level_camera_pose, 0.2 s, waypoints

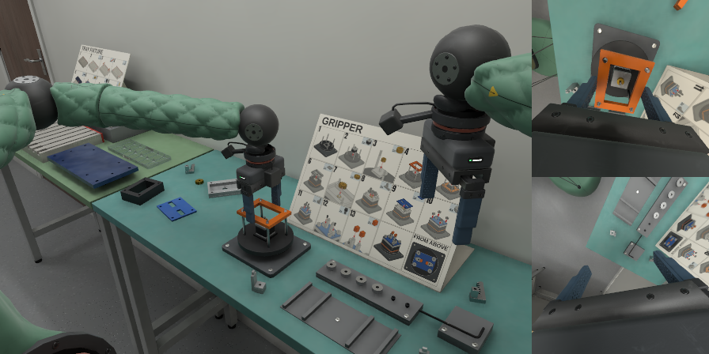R 236 334 515, -1 100 0, -3 0 100, 110. L -32 522 845, 0 100 0, 68 0 73, 77. Camera 1487, -2 46 89, 100 5 0
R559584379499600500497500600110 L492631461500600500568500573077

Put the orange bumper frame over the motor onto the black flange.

L492634461500600500568500573067
